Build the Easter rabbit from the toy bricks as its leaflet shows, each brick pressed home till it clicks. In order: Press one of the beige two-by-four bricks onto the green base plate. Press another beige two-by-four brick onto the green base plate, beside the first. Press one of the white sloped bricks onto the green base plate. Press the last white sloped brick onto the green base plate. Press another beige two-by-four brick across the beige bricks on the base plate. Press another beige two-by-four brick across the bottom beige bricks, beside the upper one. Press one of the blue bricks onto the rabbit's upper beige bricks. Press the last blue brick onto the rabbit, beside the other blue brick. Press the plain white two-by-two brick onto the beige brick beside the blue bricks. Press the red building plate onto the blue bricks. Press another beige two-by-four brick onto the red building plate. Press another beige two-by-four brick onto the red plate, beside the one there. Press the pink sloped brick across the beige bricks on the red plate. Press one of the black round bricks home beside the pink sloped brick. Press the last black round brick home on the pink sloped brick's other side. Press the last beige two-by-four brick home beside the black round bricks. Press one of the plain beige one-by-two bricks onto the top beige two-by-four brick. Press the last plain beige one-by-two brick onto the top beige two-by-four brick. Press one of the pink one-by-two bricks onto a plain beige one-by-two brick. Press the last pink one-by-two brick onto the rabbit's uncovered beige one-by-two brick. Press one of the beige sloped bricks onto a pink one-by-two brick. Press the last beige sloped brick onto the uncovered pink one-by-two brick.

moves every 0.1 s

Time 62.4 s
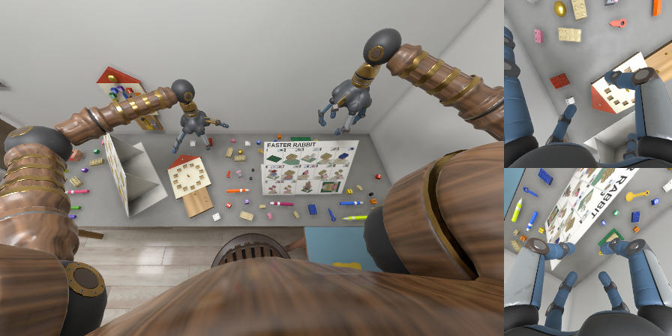C561 R588629374500600501503499600072t500454679i545500679m500546679r454500679e659575301 L437673385500600500554500416082t500553679i646500658m500451679r354500658e365589309

R525484462e517471462 L519508503501517500500t500492497i497500503m500513496r503500503
R524494463e515484460 L518509503500518500500t500497500i501500500m500501500r499500500
R522501466e510498464 L519509504500518500500
R519504470e508504467 L519509504501517500500t500498501i501500499m500494502r499500499
R517504474e506505471 L518510504501517500500
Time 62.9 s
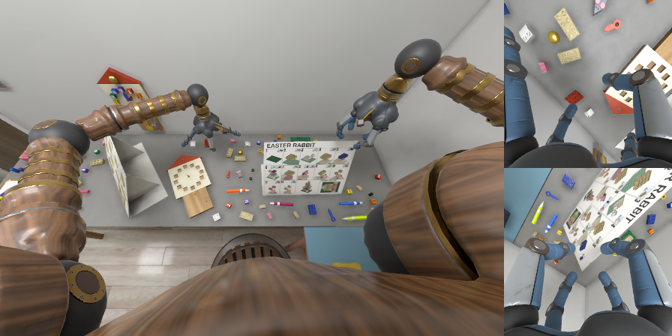C561 R599628357500600501503499600072t500454679i545500679m500546679r454500679e668568278 L446678387499600500526500403077t500550679i645500659m500454679r355500659e373590316

R514503477e505504474 L518510503500517499500i502500498r498500498
R511502481 L518508504500517499500
R509502484 L518509503500517500500
R506501489 L518510504501517500500
R502500495 L520511504501517500500
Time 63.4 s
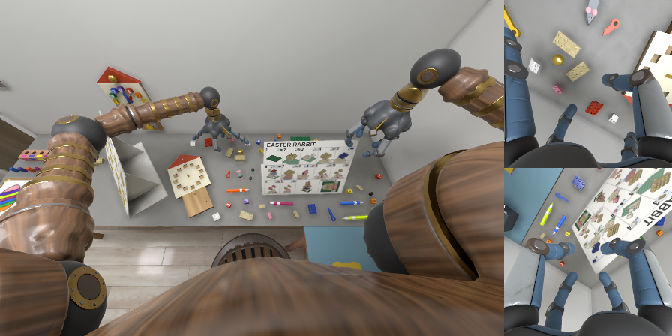C561 R606629348500600500503500600072t500454679i545500679m500546679r454500679e670569266 L458684391500600500489500401076t500548679i644500660m500452679r356500660e381591321

L520512504500514500500e522503511
L519513504500510500500e521503510
L514514503501505500500e517507507
L507515500e511509503
L502510499
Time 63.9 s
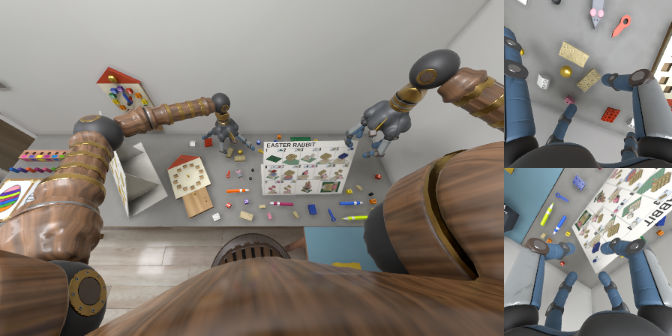C561 R606629348500600500504500600072t500454679i545500679m500546679r454500679e670570266 L466692392499600500476500403076t500548679i644500660m500452679r356500660e390595325

hold
hold
L499499499
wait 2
R499499498
L498499498
R498498498
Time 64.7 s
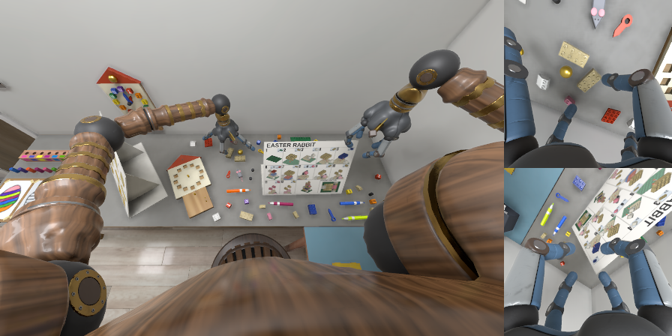C561 R606629348500600500504500600072t500454679i545500679m500546679r454500679e670570266 L466693392500600500476500403076t500548679i644500660m500452679r356500660e390595325

L499499498
hold
hold
hold
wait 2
L499507499500501499500
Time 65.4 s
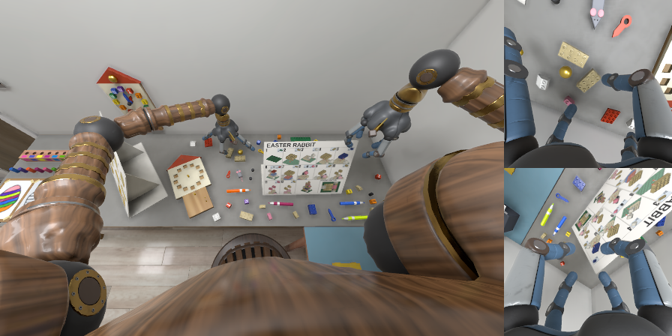C561 R606629348500600500504500600072t500454679i545500679m500546679r454500679e670569266 L466693392500600500476500403076t500548679i644500660m500452679r356500660e390595325

L498515500
L498521499
L499523499
L500522499500500500500e510510501
L499518499
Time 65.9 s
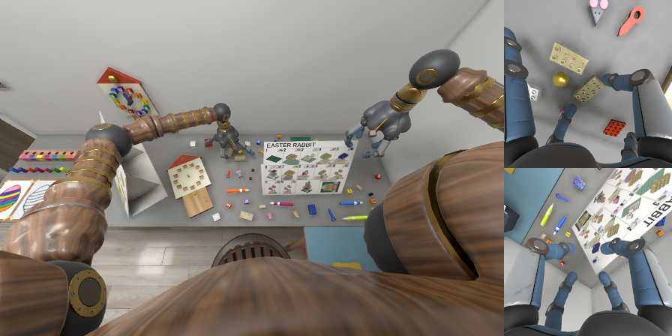C561 R606629348500600500504500600072t500454679i545500679m500546679r454500679e670570266 L465705392500600499475500403076t500548679i644500660m500452679r356500660e393602324

L499513499
L499510498
L499505499
L499501499
hold
Lt500498500i502500498m500503500r498500498
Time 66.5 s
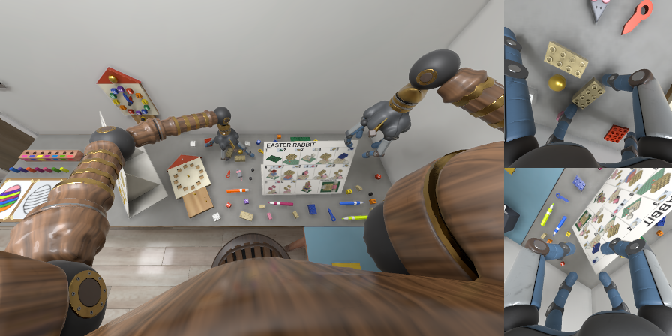C561 R606629348500600500504500600072t500454679i545500679m500546679r454500679e670569266 L465709392500600500475500403076t500548679i644500660m500452679r356500660e394604324

L500499499t500492500m500509500
Lt500489500m500512500
Lt500495500m500502499
Lt500493498i501500499m500511496r499500499
Lt500484492i498500501m500526487r502500501
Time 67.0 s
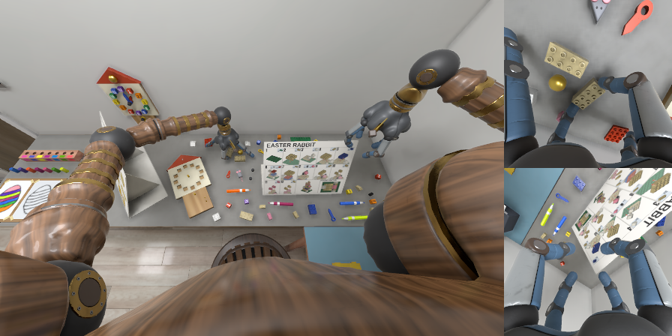C561 R606629348500600500504500600072t500454679i545500679m500546679r454500679e670570266 L465709392500600500475500403059t500540679i642500661m500461678r358500661e394604324

Lt500474487i495500504m500539479r505500504
Lt500473486i493500505m500539478r507500505
Li495500504m500539479r505500504
L499501499i497500502r503500502
L499502499i499500501r501500501
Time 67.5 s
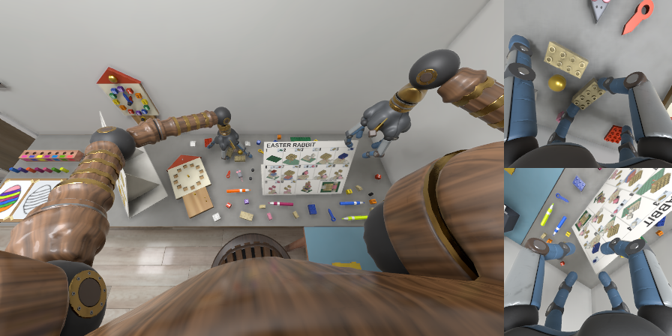C561 R606629348500600500504500600072t500454679i545500679m500546679r454500679e670569266 L465709393500600500475500403056t500538677i631500670m500462678r369500670e394604324

hold
Li497500502r503500501
Li498500501r502500501
Lr503500502
Li499500501r506500503
Li497500502r504500502
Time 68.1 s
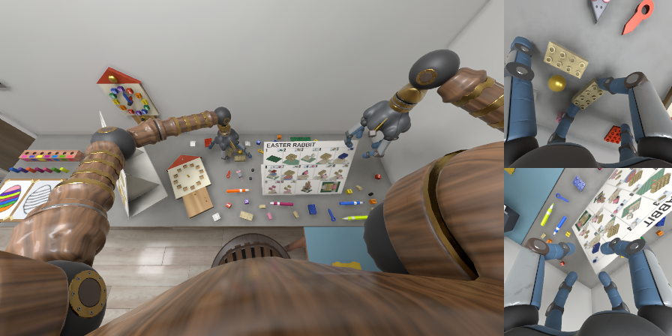C561 R606629348500600500504500600072t500454679i545500679m500546679r454500679e670570266 L465709393500600500475500403056t500538677i628500671m500462678r376500674e394604324

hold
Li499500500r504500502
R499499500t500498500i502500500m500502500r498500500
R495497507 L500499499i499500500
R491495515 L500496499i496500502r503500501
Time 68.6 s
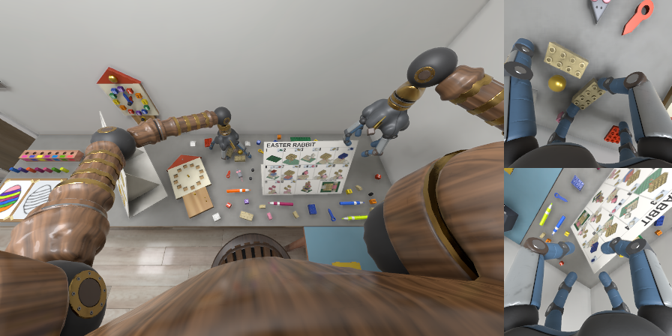C561 R604629350500600500504500600075t500453679i547500679m500547679r453500679e669569268 L465709393500600500475500403057t500538677i625500673m500462678r380500676e394604324

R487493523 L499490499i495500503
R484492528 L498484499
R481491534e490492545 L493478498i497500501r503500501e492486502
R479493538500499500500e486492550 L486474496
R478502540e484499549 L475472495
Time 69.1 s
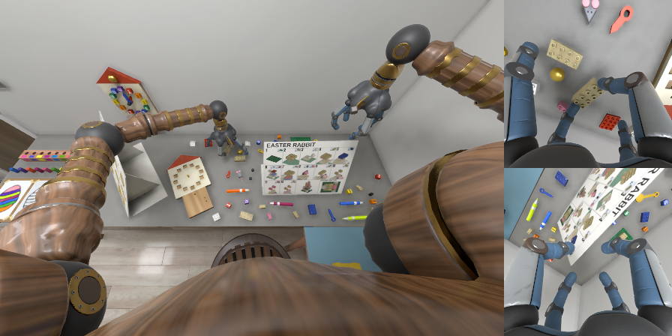C561 R594625369500600499503501600076t500452679i547500679m500548679r452500679e664566289 L461698391500600500475500403045t500533676i619500676m500468675r384500677e389598323

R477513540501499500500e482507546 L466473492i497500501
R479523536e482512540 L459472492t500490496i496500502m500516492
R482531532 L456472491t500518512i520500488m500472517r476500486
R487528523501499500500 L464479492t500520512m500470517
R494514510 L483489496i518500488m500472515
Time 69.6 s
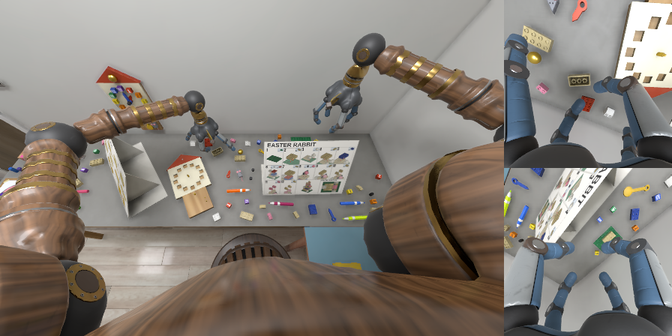C561 R585638386500600498501502600076t500452679i547500679m500548679r452500679e656571309 L442685387501600501475501403037t500531677i635500666m500474675r364500666e371590314

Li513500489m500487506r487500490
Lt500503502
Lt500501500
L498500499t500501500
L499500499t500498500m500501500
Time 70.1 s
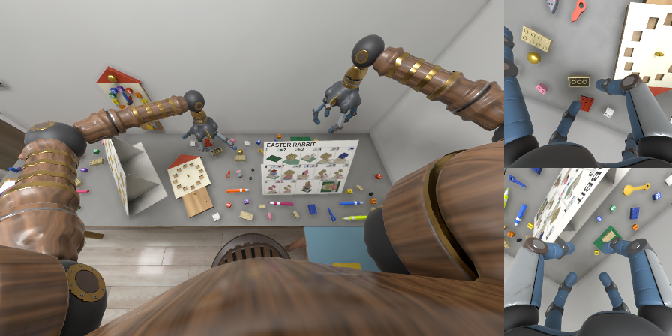C561 R585638386500600499501501600076t500452679i547500679m500548679r452500679e656572309 L442685387500600500475500403049t500534679i646500657m500466679r354500658e371590314

L501501501500505500500t500495500m500505500
L504503504500511500500t500495500
L504504505500515500500t500494500m500505500
L504504504501517500500t500495500m500505500
L504504504501517500500t500495500m500505500e508499506
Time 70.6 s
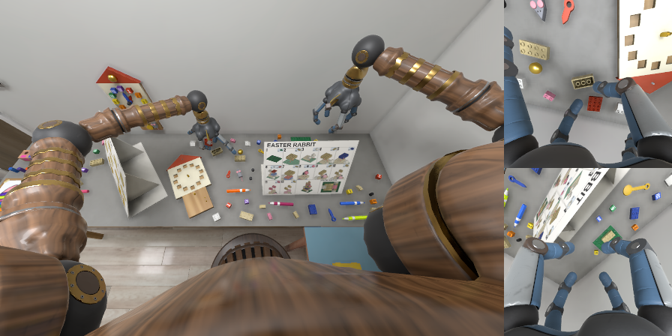C561 R585639386500600499501501600076t500452679i547500679m500548679r452500679e656572309 L444687390500600500452500412034t500526679i646500657m500472679r354500658e374591316

L503504504500517500500t500494500m500505500e509498507
L503503504500517500500t500495500m500506500e509499507
L504504504500516500500t500494500m500506500e509501506
L503504504501516500500t500494500m500506500e508501505
L503504503501517500500t500494500m500506500e508501505
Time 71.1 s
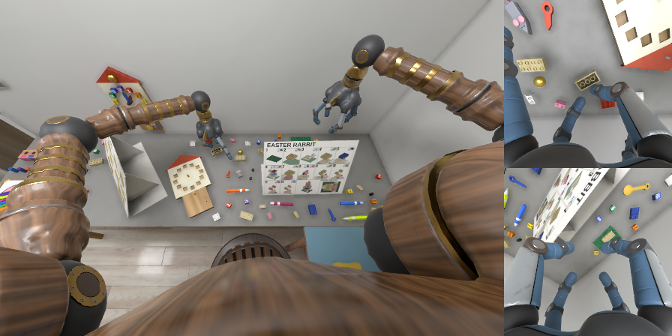C561 R585638386500600499501501600076t500452679i547500679m500548679r452500679e656572309 L446690393500600500426500432017t500517679i646500657m500480679r354500658e377590318

L502506502500517500500t500494500m500506500e509503505
L502507502500516500500m500506499e509504505
L502509502500511500500t500495497i500500501m500507496e508506503
L501512500t500499499m500502499e507508502
L499509499i500500501m500501500e505506501
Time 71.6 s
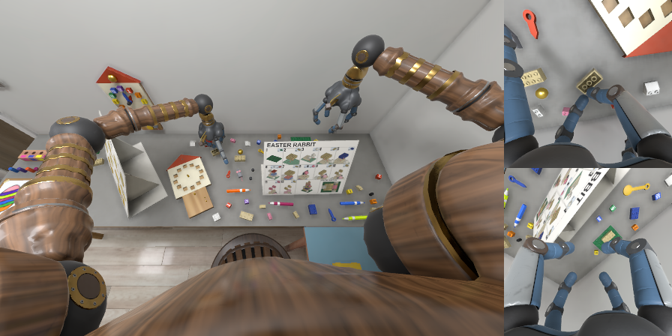C561 R585638386500600499501501600076t500452679i547500679m500548679r452500679e656572309 L447695394500600499414500449003t500511678i646500657m500488678r354500658e380592320

L499503499501500500500m500500502
Lt500501501m500501501
hold
Li502500498
hold
hold
Li503500497
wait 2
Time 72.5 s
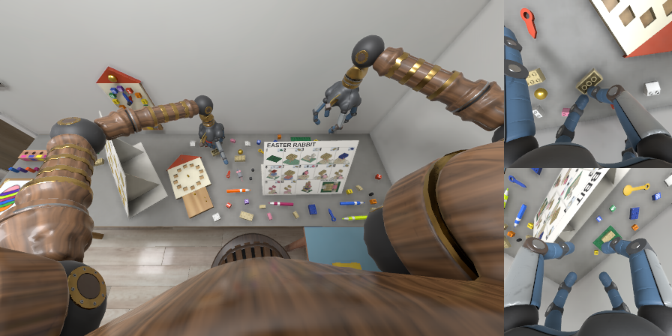C561 R585639386500600499501501600076t500452679i547500679m500548679r452500679e656572309 L447696394500600500414500449004t500512679i644500660m500488679r354500658e380592320

L500505495
L501512491
L501515491
L500515493
L500512496
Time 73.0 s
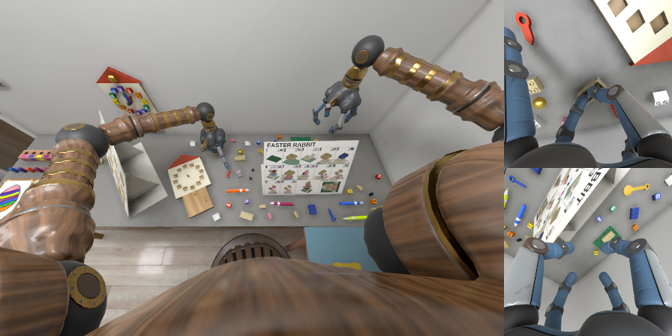C561 R585639386500600499501501600076t500452679i547500679m500548679r452500679e656572309 L448702391500600500414500449004t500512679i644500660m500488679r354500658e381596319

L499509498
hold
L499502498
L500502497
L501502496m500498501e503501502
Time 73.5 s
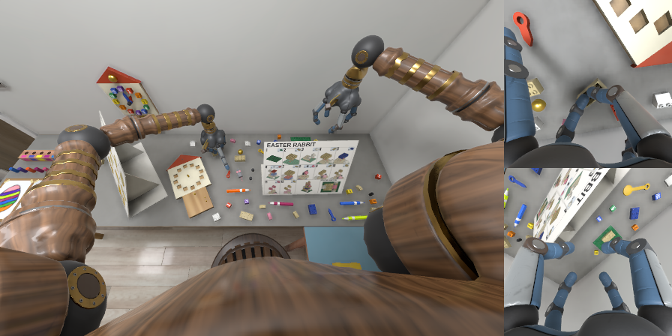C561 R585639386500600499501501600076t500452679i547500679m500548679r452500679e655572309 L448704391500600500414500449001t500510678i644500660m500490678r354500658e381597319

L501502495t500502501e502499502
L501502495
L501502495m499497501
L501502495t500503502
L501502496m499496502
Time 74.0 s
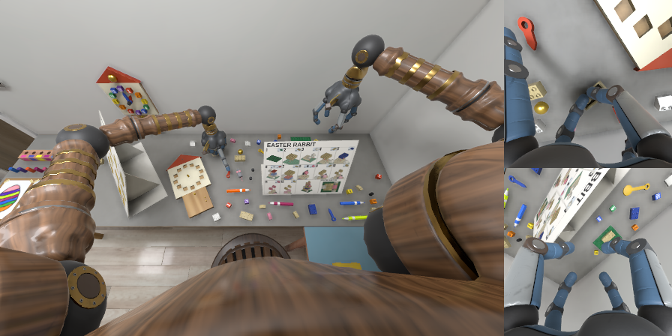C561 R585638386500600499501501600076t500452679i547500679m500548679r452500679e655572309 L449704389500600500414500449002t500510678i644500660m500489678r354500658e380597319

L501502496t500504502
L501502495
L500503495
L500502496t500503501
L500502496
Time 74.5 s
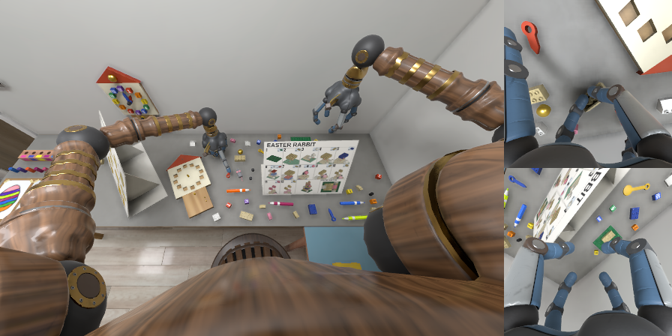C561 R585638386500600499501501600076t500452679i547500679m500548679r452500679e655572309 L450705387500600500414500449005t500513679i644500660m500488679r354500658e380597318

L501503496
L501502496
L501501495
L501500495t500501501
L502495494t500499500
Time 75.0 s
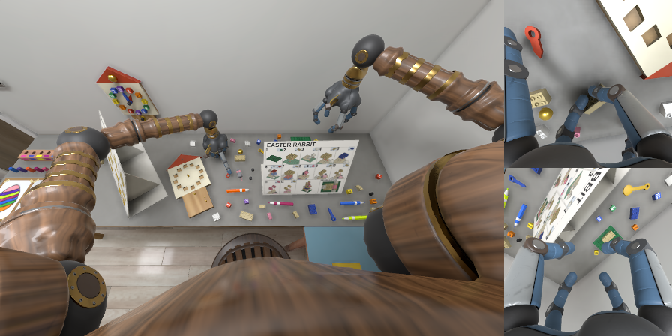C561 R585638386500600499501501600076t500452679i547500679m500548679r452500679e656572309 L451706384500600500414500449008t500514680i644500660m500486680r354500658e380598317

L503490493t500501499m500498500
L502486495t500507499m500493499
L500483499t500511499m500489499
L495482507t500509500e500489504
L491483514e502489505
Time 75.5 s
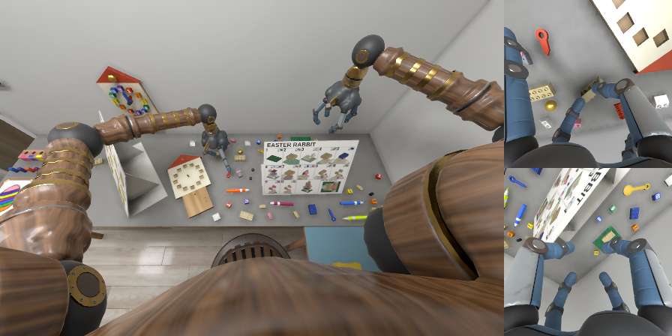C561 R585638386500600499501501600076t500452679i547500679m500548679r452500679e656572309 L451698386500600500414500449028t500524679i644500660m500477679r354500658e378594318

L489487516e504493505
R499499499 L489492516e505497504
L491494513e505498504
L493495509e505499504
L496497505e503500502
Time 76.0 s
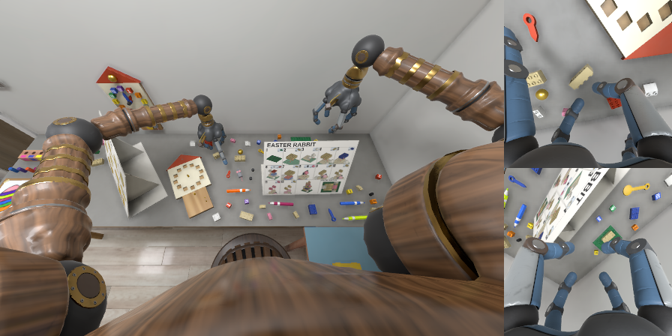C561 R585638386500600499501501600076t500452679i547500679m500548679r452500679e656572309 L446694393500600500414500449030t500525679i644500660m500475679r354500658e379591319

Le503500502
L499499499
hold
hold
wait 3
L503494492t500495500i502500498m500505500
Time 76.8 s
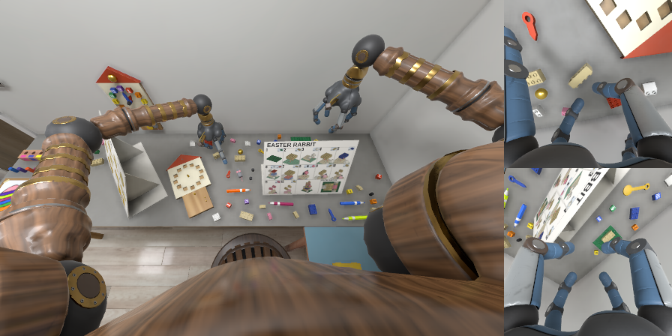C561 R585638386500600499501501600076t500452679i547500679m500548679r452500679e656572309 L446694393500600500414500449030t500525679i644500660m500475679r354500658e379591319

L507489485
L508489482500501500500t500495500m500505500
L509494483t500495500m500505500
L505503489t500495500m500505500
L501510495t500495500m500506500
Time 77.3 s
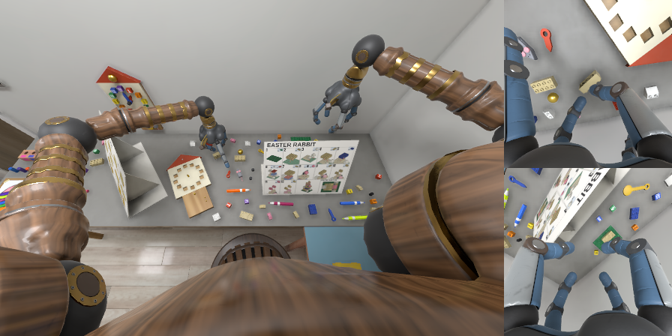C561 R585638386500600499501501600076t500452679i547500679m500548679r452500679e656572309 L450691386500600500414500449015t500516679i643500661m500482679r354500658e377590318

L499508499t500495500m500506500
Lt500498499m500502499r501500500
Lt500498499i502500498m500503498r501500501
Lt500499500i504500496m500502500r499500499
hold
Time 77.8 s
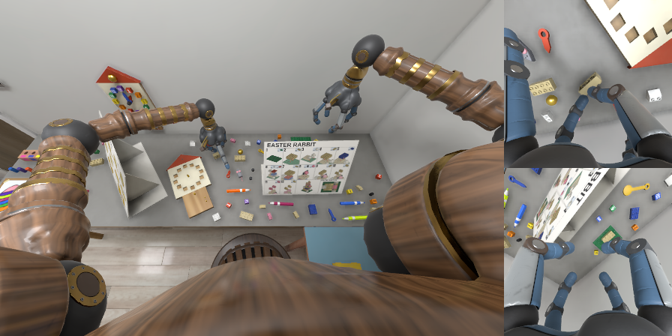C561 R585638386500600499501501600076t500452679i547500679m500548679r452500679e656572309 L450693386500600500414500449005t500512678i642500661m500488678r354500658e377591318

hold
hold
hold
L500506499e504502502
L500513498500501499500r497500497e506506502
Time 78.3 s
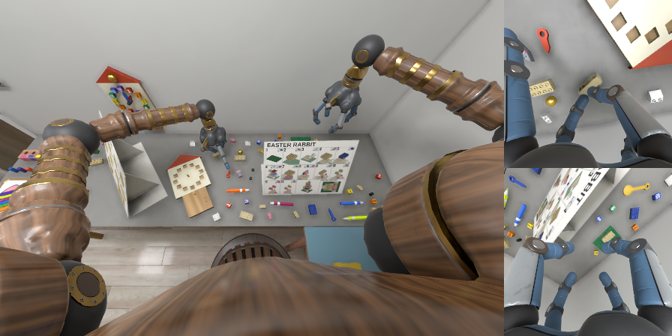C561 R585638386500600499501501600076t500452679i547500679m500548679r452500679e656572309 L450695386500600500414500450003t500512679i642500661m500488679r356500659e377592318

L500515498
L499514499
L500512499
L500509499
hold
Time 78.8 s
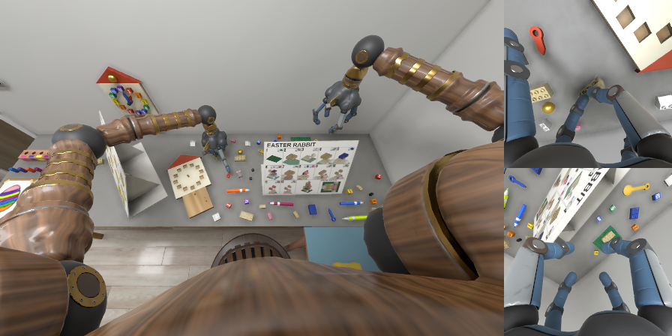C561 R585639386500600499501501600076t500452679i547500679m500548679r452500679e656572309 L451702386501600500413501450002t500511679i642500661m500489679r356500660e379596318

Lm500499500
L499502497t500501500
L501502496
L502502494t500502501m501498501
L502502494
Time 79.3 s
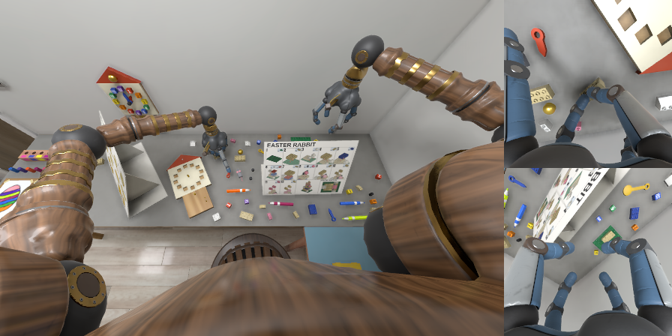C561 R585639386500600499501501600076t500452679i547500679m500548679r452500679e656572309 L451702385500600500413500450001t500510678i642500661m499490678r356500660e379596318

L501502494
L501502494t500503502
L501503494m501497502
L501503494
L501504495t500504502m500496502
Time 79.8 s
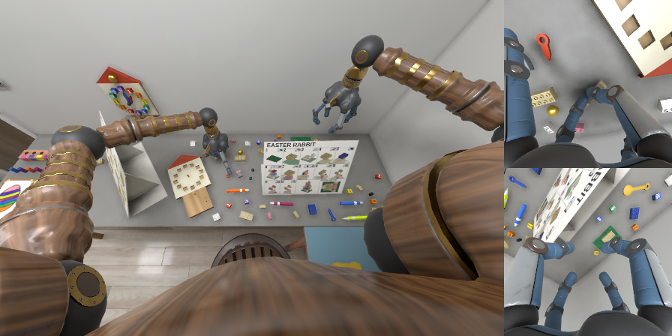C561 R585639386500600499501501600076t500452679i547500679m500548679r452500679e655572309 L453702383501600500413500450001t500510678i642500661m501489678r356500660e378596317

L501504495
L501504495t500505503
L501504495
L501504496
L500504496t500506503
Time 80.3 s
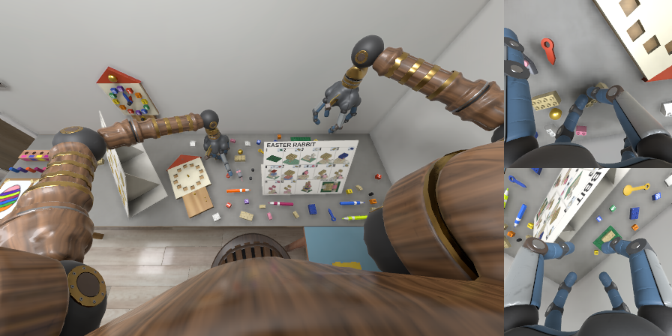C561 R585639387500600499501501600076t500452679i547500679m500548679r452500679e655572309 L454703381500600500413500450006t500512680i642500661m501487680r356500660e378597317

L500503495m499498501e502500502
L503500493t500499499m499501499
L504494491t500497498m500502499
L504490490t500499498m500499499
L502486494t500506499m500493499
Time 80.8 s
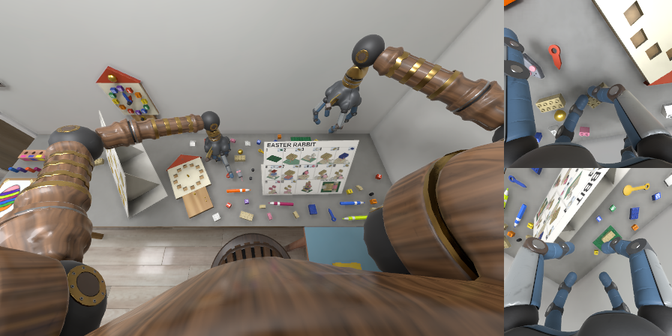C561 R585638386500600499501501600076t500452679i547500679m500548679r452500679e656572309 L456702377501600500413500450006t500513679i642500661m500487679r356500660e377596316

L499484498t500512500m500488500
L496483505
L493483511
L491487513
L491491514e504493505
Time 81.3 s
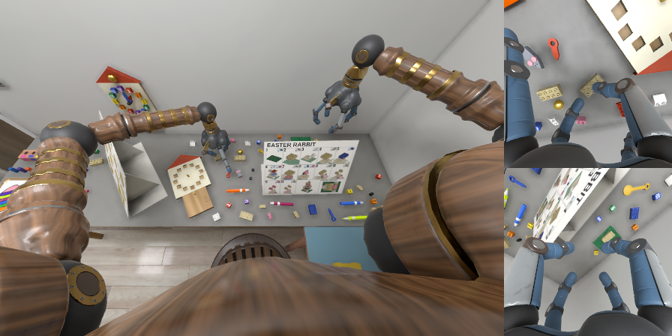C561 R585638386500600499501501600076t500452679i547500679m500548679r452500679e656572309 L453694381501600500413500450030t500525679i642500661m500475679r356500660e376592317

L493493512
L494495509
L496497504
hold
hold
hold
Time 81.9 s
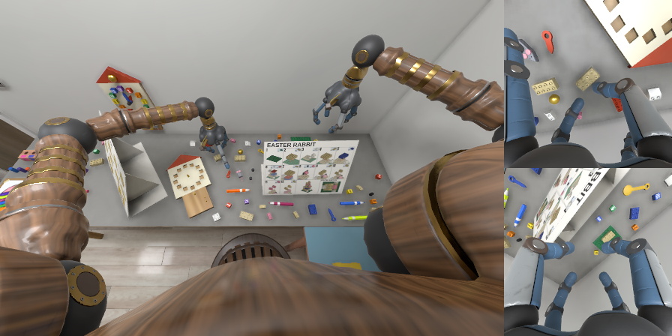C561 R585638386500600499501501600076t500452679i547500679m500548679r452500679e656572309 L451691385501600500413500450030t500525679i642500661m500475679r356500660e376590318

hold
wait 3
L500503497499500500500t500505500m500495500
L501507496498500499500t500511500m500489500
L501509497498500499500t500515500m500484500
L500509498498500499500t500517500m500482500
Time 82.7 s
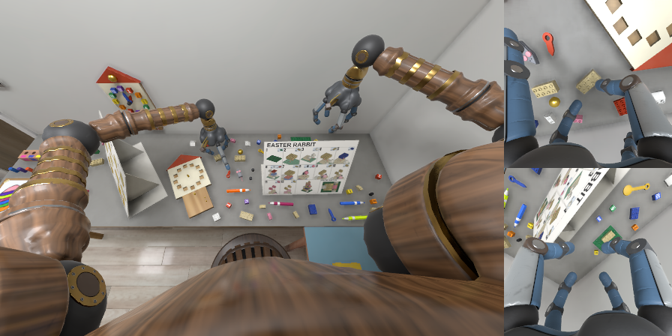C561 R585638386500600499501501600076t500452679i547500679m500548679r452500679e656572309 L451694384501600497413500450050t500535679i642500661m500466679r356500660e377592318

L500509499498499499500t500512500m500486500
L500509499499499499500t500507500
L500507498
L499505499
L499503499
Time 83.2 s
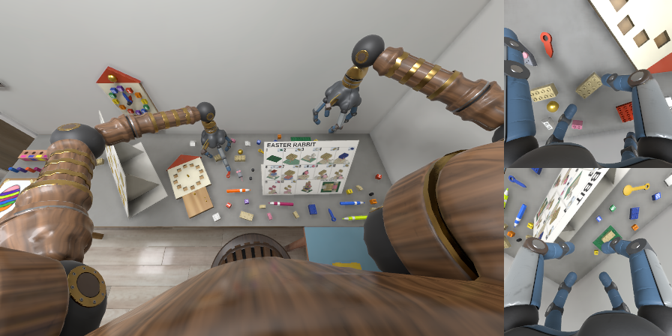C561 R585638386500600499501501600076t500452679i547500679m500548679r452500679e656572309 L452699384503600495414500449076t500548679i642500661m500452679r356500660e379596318

hold
L499499499
hold
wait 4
L499506499e505502503
L499512499e506505502
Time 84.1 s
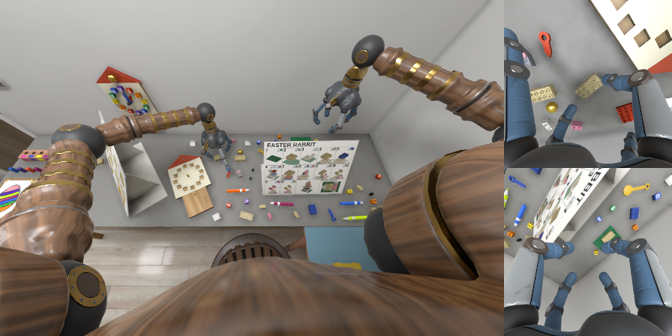C561 R585638386500600499501501600076t500452679i547500679m500548679r452500679e656572309 L451701384503600496414500449076t500548679i642500661m500452679r356500660e379596318

L500514499e507509501
L500514499e507509501
L499513499
L499509499
L499504499
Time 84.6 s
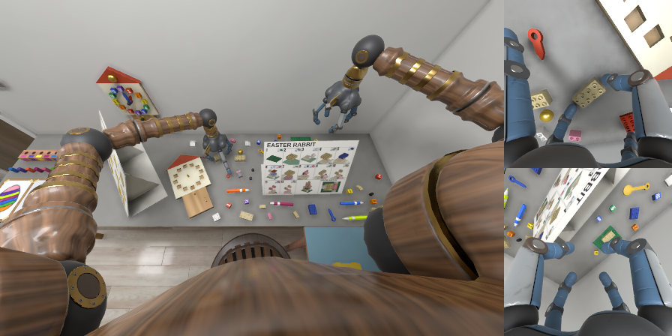C561 R585639386500600499501501600076t500452679i547500679m500548679r452500679e656572309 L452708384503600495414500449076t500548679i642500661m500452679r356500660e381600318

hold
hold
Lt500494500i504500496m500505500r498500498
Lt500488500m500511500
Lt500488500m500512500
Lt500496498i504500497m500506498
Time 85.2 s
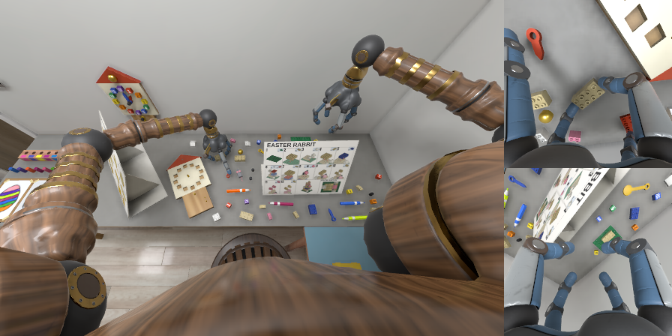C561 R585638386500600499501501600076t500452679i547500679m500548679r452500679e656572309 L451708384503600496414500449060t500539680i642500661m500459679r357500660e381600318

Lt500489494i501500499m500518492r500500499
Lt500478489i497500502m500532484r503500503
Lt500472486i492500506m500538479r506500505
Li492500506m500538479r507500505
L499500498t500473486i492500506m500539479r507500505
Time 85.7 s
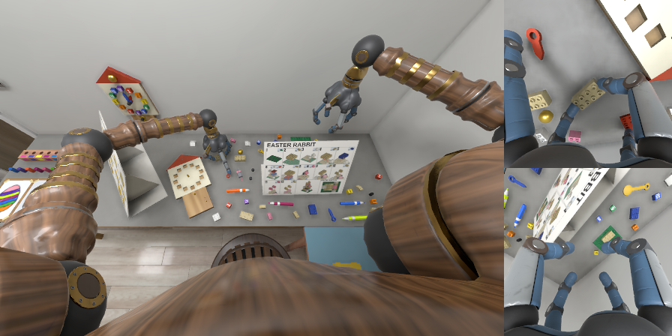C561 R585638386500600499501501600076t500452679i547500679m500548679r452500679e656572309 L451708384503600496414500449057t500537678i638500664m500461678r362500665e381600318

L499502499i492500505r506500504
Li492500505r507500504
Li492500505r507500505
L500501498i492500505r508500505
Li491500505r507500504
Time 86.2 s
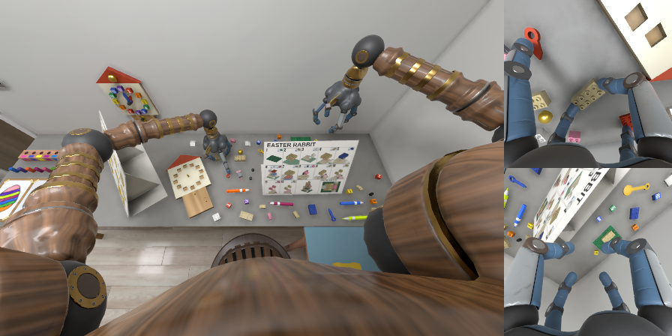C561 R585639386500600499501501600076t500452679i547500679m500548679r452500679e656572309 L451709385502600496414500449057t500537678i625500673m500461678r369500670e381600318

Lr503500502
Lr505500503
Li497500501r506500503
Lr504500502
Li497500501r506500503
Lr508500505
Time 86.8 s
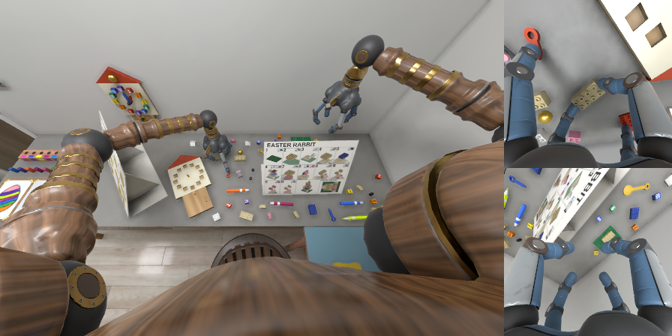C561 R585639386500600499501501600076t500452679i547500679m500548679r452500679e655572309 L451709385502600497414500449057t500537678i616500677m500461678r372500671e381600318

R498504501 L500500498
R496512505 L500498498
R494522509 L499494499r506500503
R492529512 L499489499
R490536515e487519516 L497482499
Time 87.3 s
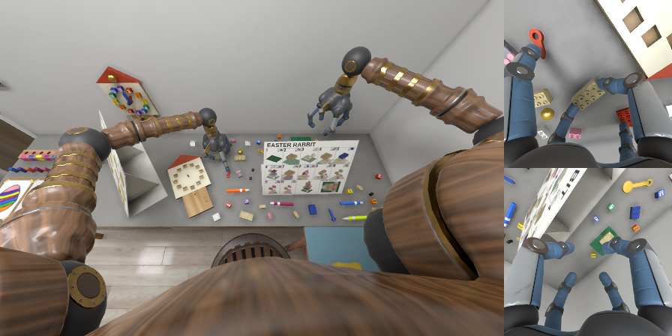C561 R583648390500600499501501600076t500452679i547500679m500548679r452500679e653578312 L451706385502600496414500449057t500537678i615500677m500461678r378500675e380599317

R489541517501499500500e485519518 L493475498r504500501
R489545519e483523518 L485470497
R489546519501499499500e480526519 L477468496r505500502
R489544518e480524518 L469466497
R489542517e480522516 L465466496e477479488
